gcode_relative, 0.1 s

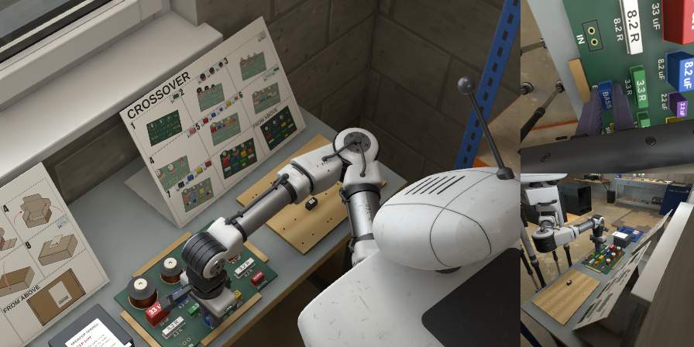R 531 155 791, 0 0 -100, 99 12 0, 13. Base. Camera -130 546 2180, 50 -39 -77, -61 -79 0

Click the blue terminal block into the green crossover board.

G91 G1 X0.5 Y-0.1 Z-4.4 A0.0 B0.0 C0.0 S0.0
